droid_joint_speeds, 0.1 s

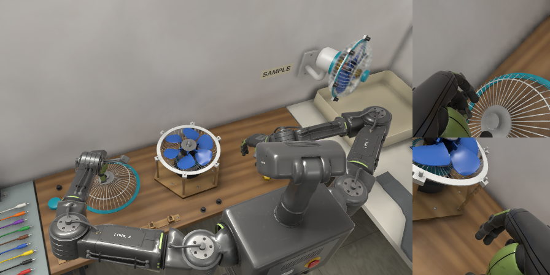R joints 96 58 -107 135 47 -65 76, 406 -161 123, 0 1 -100, 97 23 0, 49, tips 15 16 124, 23 79 125, 6 80 125, -10 40 66, -21 39 59. L joints 96 63 -112 88 82 -38 18, 566 362 93, 0 0 -100, -98 22 0, 27, tips 16 -18 108, 16 -77 110, 6 -44 74, -10 -40 66, -21 -39 59. Torso joints 405. Base. Camera -281 403 1222, 58 -31 -76, -41 -91 6

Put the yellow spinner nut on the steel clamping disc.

[-0.44, 0.68, -0.32, -0.08, -0.51, 0.81, -0.72, 0.50, -0.001, -0.065, 0.000, 0.000, 0.017, 0.000, 0.000, 0.000, 0.000, 0.000, 0.000, 0.000, 0.000, 0.000, 0.000, 0.00, -0.01, 0.00, -0.01, 0.01, 0.00, -0.01, 0.76, 0.000, 0.038, 0.000, -0.009, -0.039, 0.006, -0.004, 0.000, 0.040, 0.000, 0.000, 0.042, 0.002, 0.003, 0.034, 0.000, 0.000, 0.000, 0.00]
